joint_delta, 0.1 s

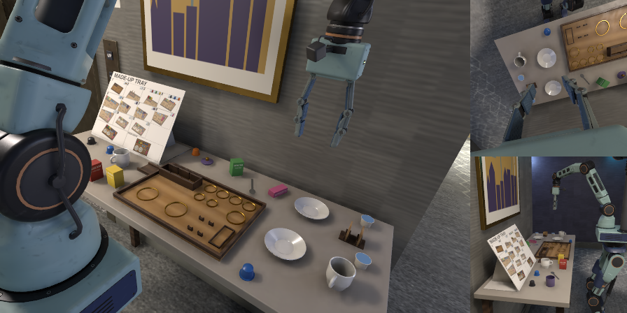R joints -7 25 -48 88 20 74 -43, 479 -229 328, 4 0 -100, 0 100 0, 67. Torso joints 411. Base. Camera -70 -339 521, 77 43 -46, 53 -84 10

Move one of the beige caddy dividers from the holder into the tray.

R574568526432548498462467
